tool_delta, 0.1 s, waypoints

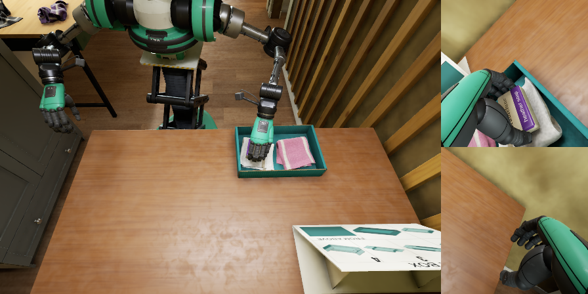R -512 605 494, 12 97 -22, 10 -23 -97, 53, tips 15 13 124, 21 81 125, 4 82 125, -13 81 121, -28 83 110. L 124 711 459, -4 100 1, 20 0 98, 75, tips 14 -1 125, 21 -91 125, 4 -91 125, -12 -91 122, -28 -89 109. Base. Camera 774, 0 84 55, 100 0 0

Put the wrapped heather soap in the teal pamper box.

R500500500499500500499t500500500i500499500m500500500r500499500 L500500501500501500486t501486500i500505501m500505500r500502500l500500500 B501500500
